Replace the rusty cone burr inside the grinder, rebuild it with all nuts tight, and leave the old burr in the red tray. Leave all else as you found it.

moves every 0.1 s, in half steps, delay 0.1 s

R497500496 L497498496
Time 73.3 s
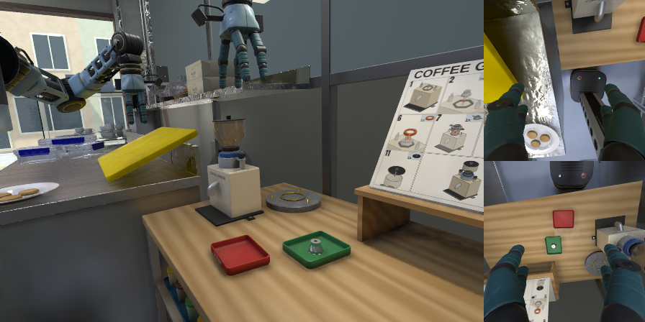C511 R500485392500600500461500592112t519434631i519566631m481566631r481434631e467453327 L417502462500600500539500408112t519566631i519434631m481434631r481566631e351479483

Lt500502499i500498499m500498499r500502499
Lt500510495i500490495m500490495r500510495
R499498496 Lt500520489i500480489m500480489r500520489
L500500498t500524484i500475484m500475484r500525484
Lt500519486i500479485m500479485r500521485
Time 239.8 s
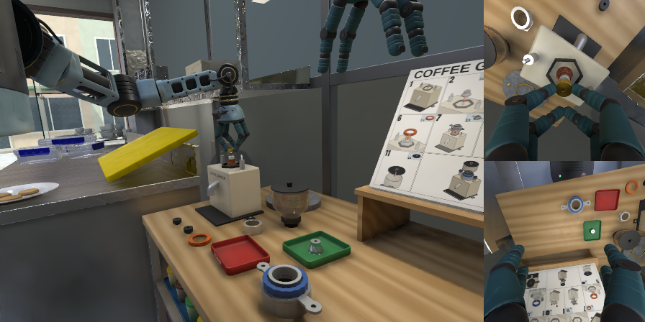C511 R544485347500600500463500593112t519434631i519566631m481566631r481434631e508453283 L491525467504600507414499551018t518516630i519482631m481494627r481505627e416484439

L451462484499580504500t500487495i500521491m500507496r500493496
L427484476497590507500m500507497r500493497
L417506473497590507500
L415524474497588507500
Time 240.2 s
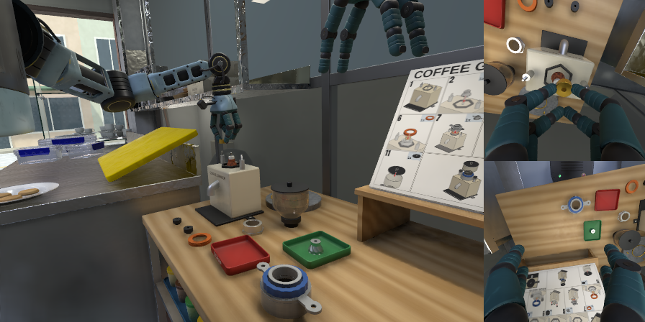C511 R543485347500600500463500593112t519434631i519566631m481566631r481434631e508453283 L480521464504600505450498586018t518516630i519482631m481493627r481505627e405481442

L410548472495596505500
L399572468495608505500
L395594467494614503500
L397608466494614503500
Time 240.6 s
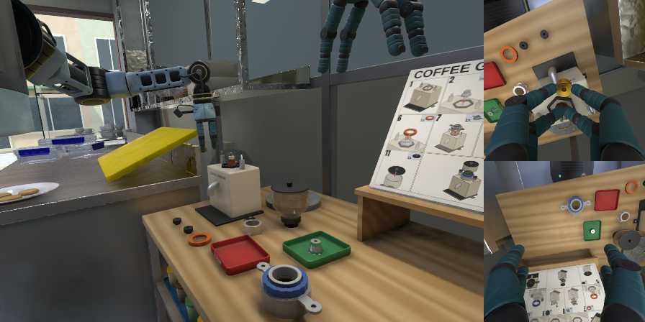C511 R543485347500600500463500593112t519434631i519566631m481566631r481434631e508453283 L464533459503600501509499600018t518516630i519482631m481493627r481505627e387473442

L406618469494614501500
L415626474494614499500
L427632478493618497500
L442634481495620497500
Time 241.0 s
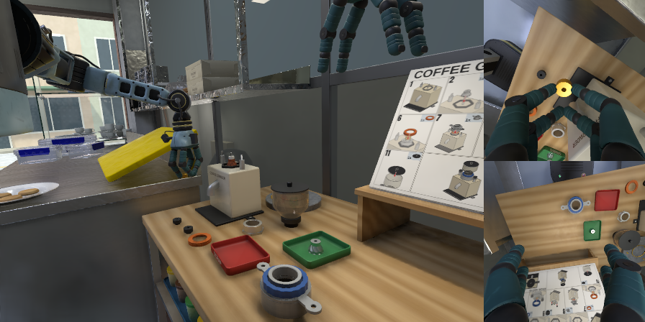C511 R543485347500600500463500593112t519434631i519566631m481566631r481434631e508453283 L451552454502600496564501577018t518516630i519482631m481493627r481505627e380467441

L459620486497610494500
L476602492497592494500
L487574494497562496500
L495548497500534498500
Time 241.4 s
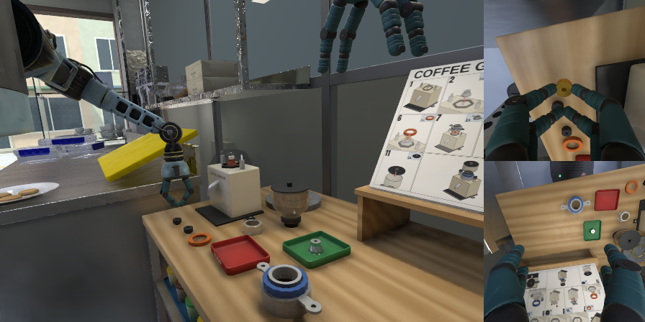C511 R543485347500600500463500593112t519434631i519566631m481566631r481434631e508453283 L444573453501600492597501523018t518516630i519482631m481493627r481505627e382475441

L497524496
hold
hold
hold
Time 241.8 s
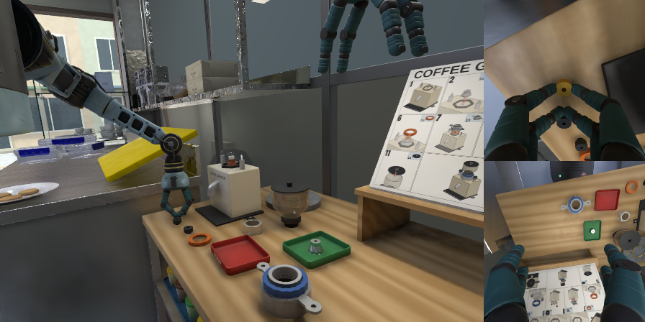C511 R543485347500600500463500593112t519434631i519566631m481566631r481434631e508453283 L444578452501600492599500514018t518516630i519482631m481493627r481505627e383478441

L500498498
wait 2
L502498500
Lt500488496m500506497r500494497
hold
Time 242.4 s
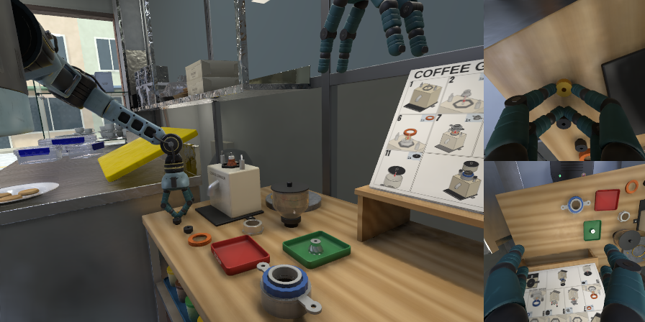C511 R543485347500600500463500593112t519434631i519566631m481566631r481434631e508453283 L444578452501600492599500514018t518516631i519482631m481493627r481505627e383478441

hold
Lt500491497i500516494m500505498r500495498
Lt500497499i500506498m500502499r500498499
Lt500501500i500499500m500499500r500501500
Lt500503500i500497500m500497500r500503500
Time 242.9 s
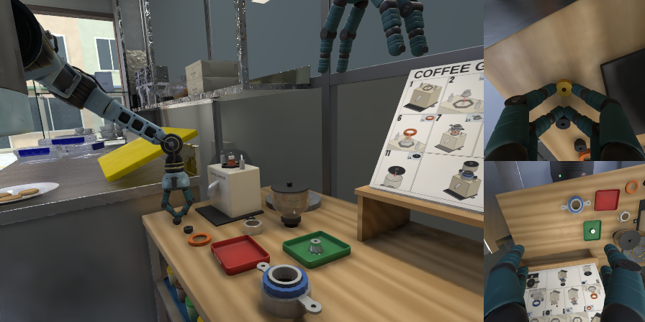C511 R543485347500600500463500593112t519434631i519566631m481566631r481434631e508453283 L444578453501600492599500514021t518518631i519481631m481492627r481506627e383478441

Lt500505500i500495500m500495500r500505500
Lt500507500i500493500m500489502r500512502
Lm500488503r500513503
Li500497500m500489503r500512503
